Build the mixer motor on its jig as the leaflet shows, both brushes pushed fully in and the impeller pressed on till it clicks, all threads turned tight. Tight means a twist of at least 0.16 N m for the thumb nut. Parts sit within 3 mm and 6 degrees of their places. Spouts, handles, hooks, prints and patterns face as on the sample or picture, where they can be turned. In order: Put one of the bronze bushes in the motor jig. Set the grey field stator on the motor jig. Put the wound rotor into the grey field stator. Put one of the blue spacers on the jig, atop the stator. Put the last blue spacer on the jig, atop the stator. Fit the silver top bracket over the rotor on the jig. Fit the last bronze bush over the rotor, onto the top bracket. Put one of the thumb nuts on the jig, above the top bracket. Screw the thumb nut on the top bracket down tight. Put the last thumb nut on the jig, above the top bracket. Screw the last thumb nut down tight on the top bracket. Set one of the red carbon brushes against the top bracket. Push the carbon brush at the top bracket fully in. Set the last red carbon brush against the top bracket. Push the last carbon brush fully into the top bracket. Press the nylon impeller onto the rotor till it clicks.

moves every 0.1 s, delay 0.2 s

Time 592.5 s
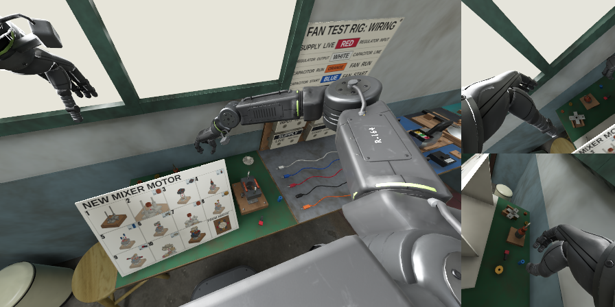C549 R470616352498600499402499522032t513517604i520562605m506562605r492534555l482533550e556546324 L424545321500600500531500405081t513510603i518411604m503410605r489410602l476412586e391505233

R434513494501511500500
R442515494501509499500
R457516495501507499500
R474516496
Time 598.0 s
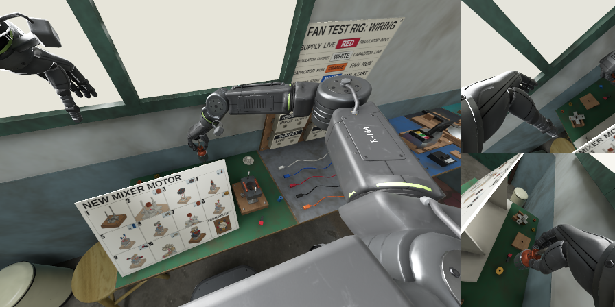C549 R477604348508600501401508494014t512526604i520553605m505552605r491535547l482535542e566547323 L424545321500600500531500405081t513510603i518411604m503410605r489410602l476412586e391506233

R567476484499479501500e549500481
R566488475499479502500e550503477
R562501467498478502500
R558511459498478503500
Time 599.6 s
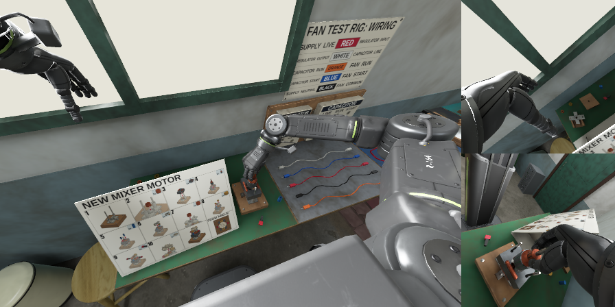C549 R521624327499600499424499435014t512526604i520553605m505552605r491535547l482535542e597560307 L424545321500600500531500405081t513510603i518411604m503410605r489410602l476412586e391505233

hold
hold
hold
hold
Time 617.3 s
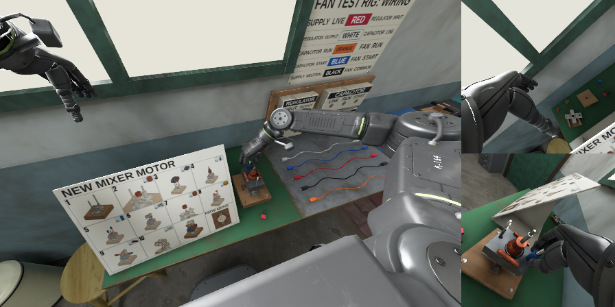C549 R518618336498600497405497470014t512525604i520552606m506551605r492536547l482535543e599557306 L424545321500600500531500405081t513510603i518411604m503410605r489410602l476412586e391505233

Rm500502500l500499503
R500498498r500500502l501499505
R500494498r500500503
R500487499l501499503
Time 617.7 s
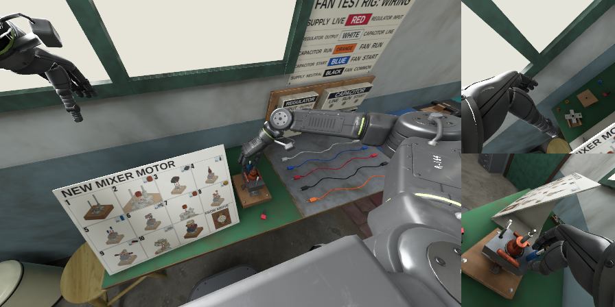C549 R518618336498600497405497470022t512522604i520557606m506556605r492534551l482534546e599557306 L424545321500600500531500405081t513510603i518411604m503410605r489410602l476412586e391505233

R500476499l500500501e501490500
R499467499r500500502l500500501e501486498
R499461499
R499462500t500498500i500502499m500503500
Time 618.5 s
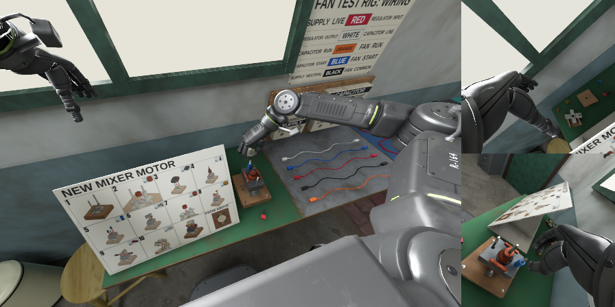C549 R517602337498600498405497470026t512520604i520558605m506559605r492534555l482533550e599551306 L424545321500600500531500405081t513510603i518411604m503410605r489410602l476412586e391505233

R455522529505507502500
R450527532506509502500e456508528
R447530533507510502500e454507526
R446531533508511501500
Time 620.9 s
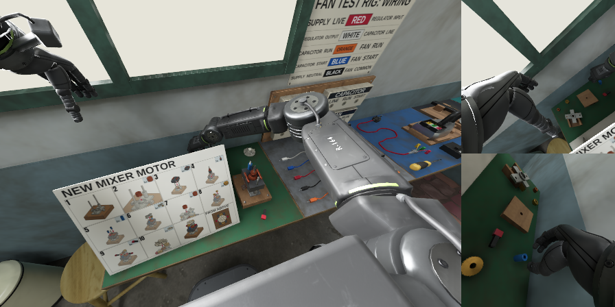C549 R464634364503597524401500510027t512520604i520559605m506559605r492534555l482533550e547558325 L424545321500600500531500405081t513510603i518411604m503410605r489410602l476412586e391505233

hold
R501505498
R501511498
R501518498
R501520499t501503500i500497500m500498500
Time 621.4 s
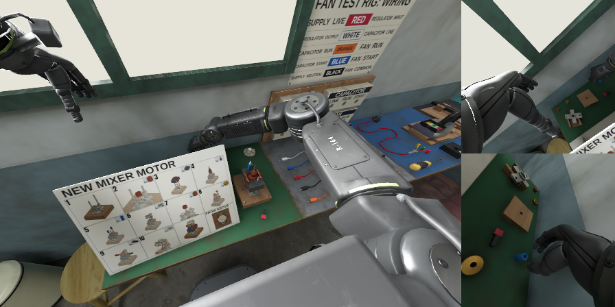C549 R464635364503597524401500510027t512520604i520559605m506559605r492534555l482533550e547559325 L424545321500600500531500405081t513510603i518411604m503410605r489410602l476412586e391505233

R501519499t501505500i500495500m500496500
R501514498t500505500i500495500m500496500
R500508498t500504500i500494500m500496500
Rt500504500i500494500m500496500
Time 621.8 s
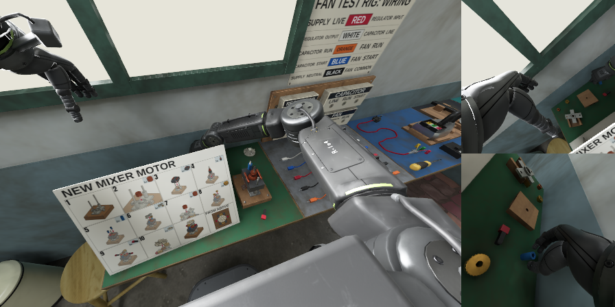C549 R464641364503597524400500510021t513523604i520556605m506557605r492534555l482533550e545563325 L424545321500600500531500405081t513510603i518411604m503410605r489410602l476412586e391505233

Rt500504500i500494500m500496500
R501500499t500504500i500494500m500495500
Rt500499500i500499500
Rm500495500
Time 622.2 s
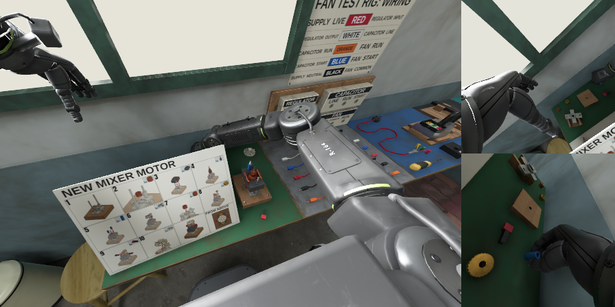C549 R464642364503597524401500510012t512527605i520550606m506552605r492534555l482533550e545564325 L424545321500600500531500405081t513510603i518411604m503410605r489410602l476412586e391505233

Rm500495500
Rt500502499i500498499m500499500
Rt501508498i499495499m499500499
Rt501512497i499494498m499498498r500500498l500500498
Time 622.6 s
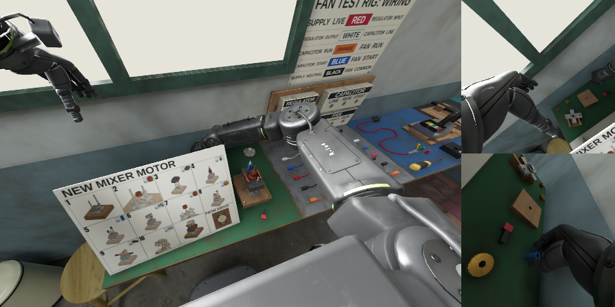C549 R464643364503597524401500510011t512525605i520549606m506547606r492534555l482533550e545564325 L424545321500600500531500405081t513510603i518411604m503410605r489410602l476412586e391505233

Rt501512497i499494498m499496498
Rt501509498r500500497
R501495498l501500498
R502489498500499500500r500500498
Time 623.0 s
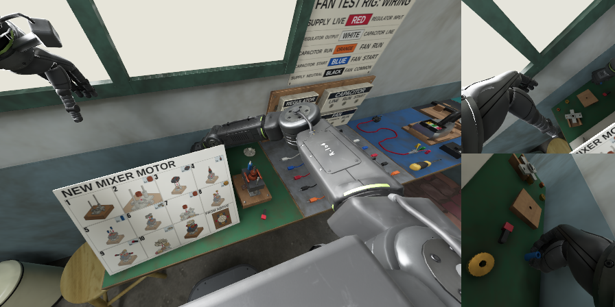C549 R464643364503597524401500510008t512528604i521548606m505548605r492534554l482533548e545564325 L424545321500600500531500405081t513510603i518411604m503410605r489410602l476412586e391505233

R508479495500496500500m500497499r500500498l500500498e511488502
R519469491500491499500e524481502
R532461486500487498500r499500498l500500498
R542456481500484498500t502509497i498494498m500496498r499500498
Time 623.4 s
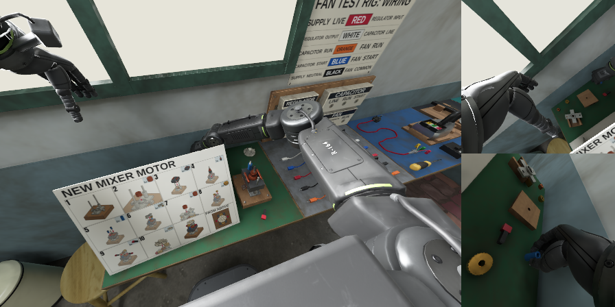C549 R467637363502597524400501506008t512528604i521548605m505548605r492534551l482533546e549560325 L424545321500600500531500405081t513510603i518411604m503410605r489410602l476412586e392505233

R548454478500483498500t502511497r500500498l500501498
R552454476500482498500t502512496i498493497m500495497r500501498
R553455475500482498500
R554456474500482498500l500501499
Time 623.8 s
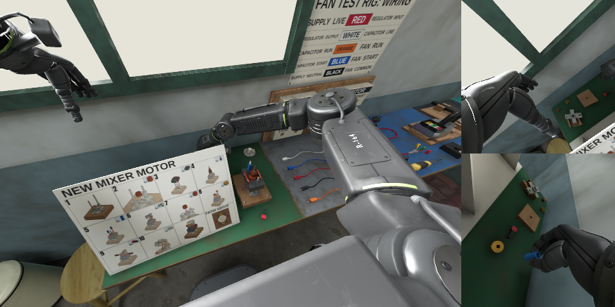C549 R478625358500597525400503491008t512528604i520548606m505548605r492534549l482534544e567553323 L424545321500600500531500405081t513510603i518411604m503410605r489410602l476412586e391505233

R554456474499483499500m500496499r500501499e553486477
R554457472499483499500e551489474
R553457470499484500500e550491470
R551459466499484500500e547494468
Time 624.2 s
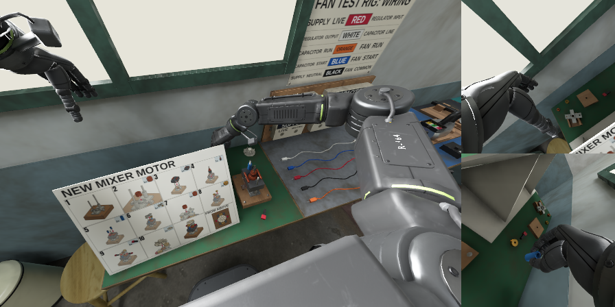C549 R495611350497597525404504472007t512528604i520548605m505548605r492535547l482535543e585548316 L424545321500600500531500405081t513510603i518411604m503410605r489410602l476412586e391505233

R548463459499485500500
R543468451498485500500
R538477447498486501500
R533486446498488501500
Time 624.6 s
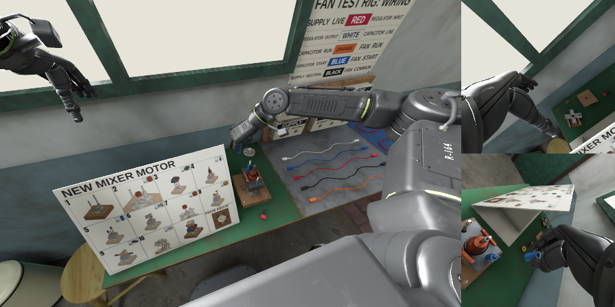C549 R511598339492597524410503456007t512528604i520548605m505548605r492535547l482535543e601547304 L424545321500600500531500405081t513510603i518411604m503410605r489410602l476412586e391505233

R526498453498490501500
R519513463498491501500
R511522476498493501500
R506524487t502509498i499493498r500501500
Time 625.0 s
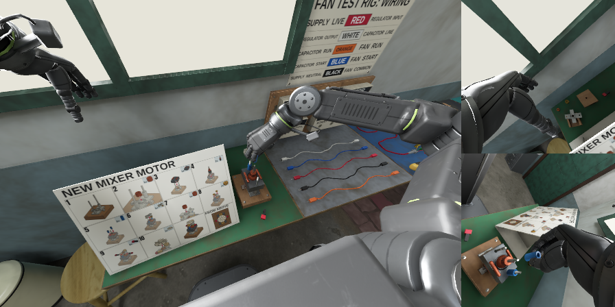C549 R521594323488597521417502444007t512528604i520548605m505548605r492535547l482535543e610550294 L423545321500600500531500405081t513510603i518411604m503410605r489410602l476412586e391506234

R502519493t502507498i499494498m500496498
R501511496
Rm500497498
Rt502509498
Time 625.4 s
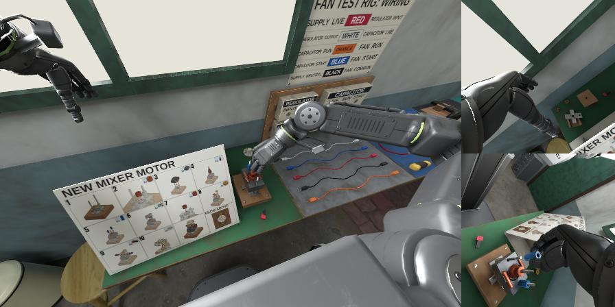C549 R523601318486597519420500440008t512528604i521548605m505548605r492536547l482535543e612552292 L423545321500600500531500405081t513510603i518411604m503410605r489410602l476412586e391505233

R500500499
hold
hold
hold
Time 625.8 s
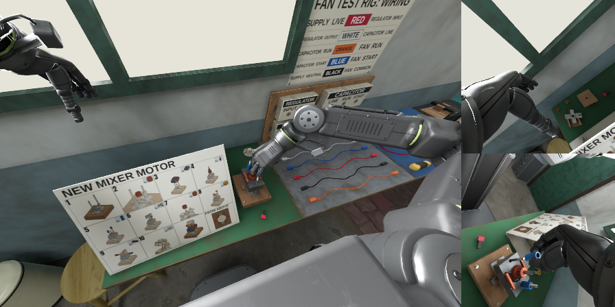C549 R523602318486597519420500440008t512527605i520548605m505548604r492536547l482535543e612552292 L423545321500600500531500405081t513510603i518411604m503410605r489410602l476412586e391506234

hold
R499499499
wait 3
R500500499
R500502500498500496500
R499504501497500493500
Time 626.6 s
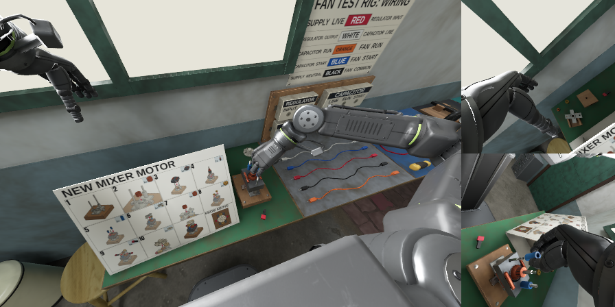C549 R523602318486597519420500440008t512527605i520548605m505548604r492536547l482535543e612552292 L423545321500600500531500405081t513510603i518411604m503410605r489410602l476412586e391505233

R499505501497500493500
R499506500
R500506499e496498504
R500507498t501509497i498494498m500498499e498497502
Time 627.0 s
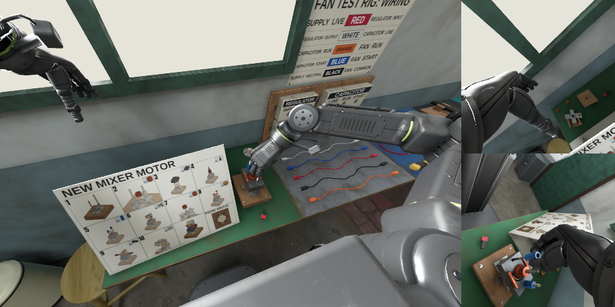C549 R523604319492598516420503440008t512527605i520548605m505548604r492536547l482535543e609552295 L423545321500600500531500405081t513510603i518411604m503410605r489410602l476412586e391505233

R500507498
R500507498
R500507499
R500507499
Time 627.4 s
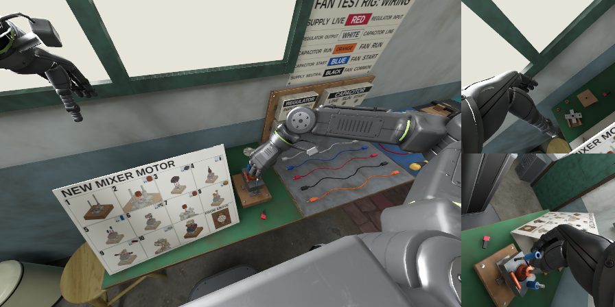C549 R523606318493598516420504440008t512528604i520548605m505548605r492536547l482535543e609551296 L423545321500600500531500405081t513510603i518411604m503410605r489410602l476412586e391505233

R500507499
R500507499
R500507499
R500507499
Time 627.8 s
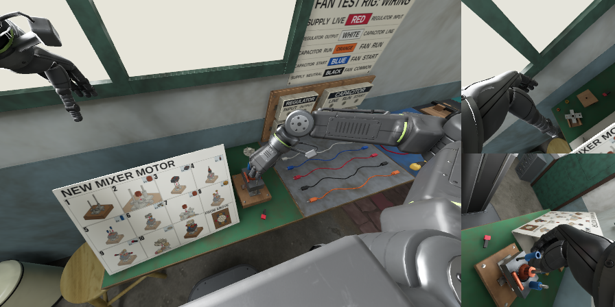C549 R523608319493598516420504440008t512528604i520548605m505548605r492536547l482535543e609552296 L423545321500600500531500405081t513510603i518411604m503410605r489410602l476412586e391505233

R500507499
R500507499
R500507499
R500507498
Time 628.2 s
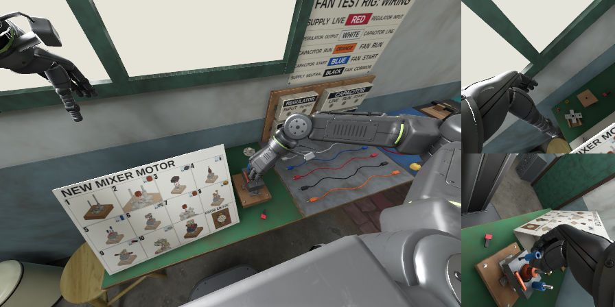C549 R523611319493598516420504440008t512528604i520548605m505548605r492536547l482535543e609552296 L423545321500600500531500405081t513510603i518411604m503410605r489410602l476412586e391505233

R500507498
R500507499
R500506499
R500506499
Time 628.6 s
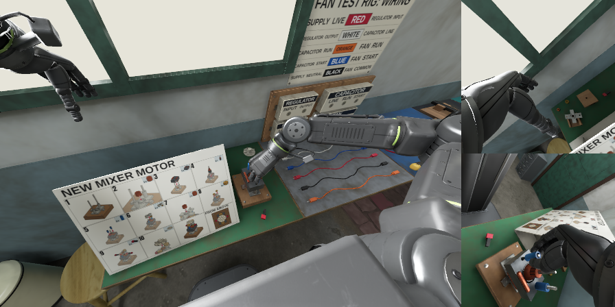C549 R523613318493598516420504440008t512528604i520548605m505548605r492536547l482535543e608553297 L423545321500600500531500405081t513510603i518411604m503410605r489410602l476412586e391505233

R500507499
R500507499
R500507499
R500506499
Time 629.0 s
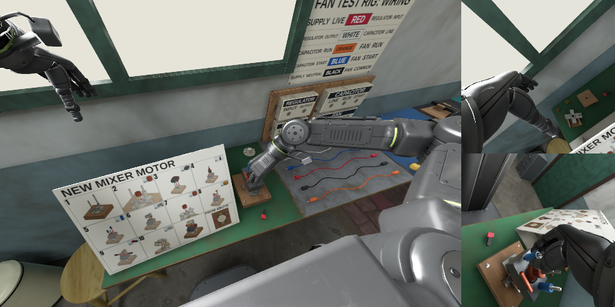C549 R523616318493598516420504440008t512528604i520548605m505548605r492536547l482535543e608554297 L423545321500600500531500405081t513510603i518411604m503410605r489410602l476412586e391505233

hold
hold
hold
hold
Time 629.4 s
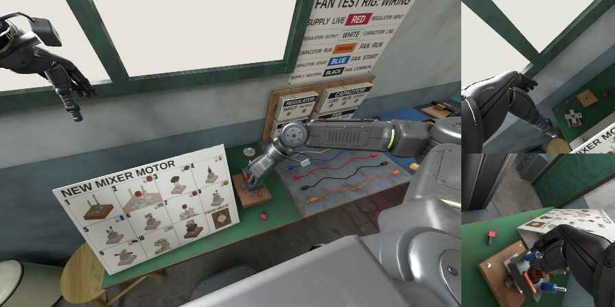C549 R523617319493598516420504440008t512528604i520548605m505548605r492536547l482535543e608554297 L423545321500600500531500405081t513510603i518411604m503410605r489410602l476412586e391505233

Rt501504499i499497499m500499500
Rt501500500i500500501m500499500
Rt500499500i500501500m500501500
Rt500499500i500501500m500502500
Rt500498500i500502499m500503500
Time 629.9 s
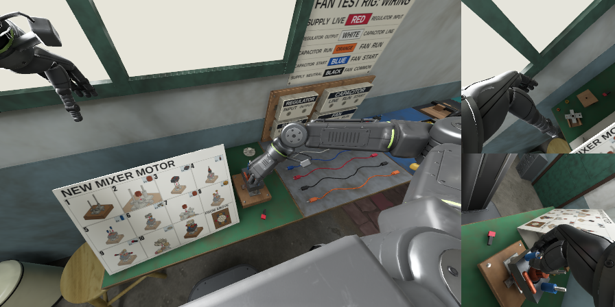C549 R523617319493598516420504440010t512526605i520549606m505549605r492536547l482535543e608554297 L423545321500600500531500405081t513510603i518411604m503410605r489410602l476412586e391505233

Rt500497500i500503500m500503500
Rt500495500i500507500m500505500r500498502l500500501
Rt501497500i500506500m500505500r500499503l501498503
Rt501499500r500498506l500498504
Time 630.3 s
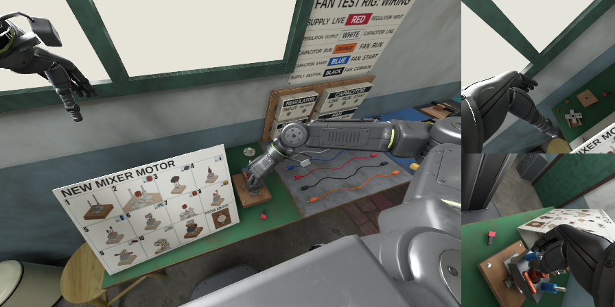C549 R523617319493598516420504440017t512523605i520553606m505553605r492536548l482535543e608554297 L423545321500600500531500405081t513510603i518411604m503410605r489410602l476412586e391505233

Rl500499502
R500497499r500500503l500500501
R500492499r500500502l500500501
R500483499r500500502
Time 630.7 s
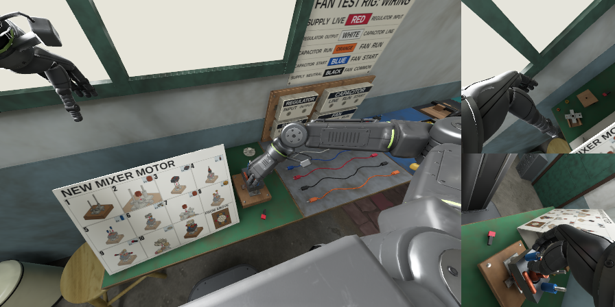C549 R523617318493598516420504440022t512522605i520557606m505556605r492534553l482533546e608554297 L423545321500600500531500405081t513510603i518411604m503410605r489410602l476412586e391505233

R500473499l500500501
R500464499l500500501
R499457499500501500500l501500503
R498455502499506500500
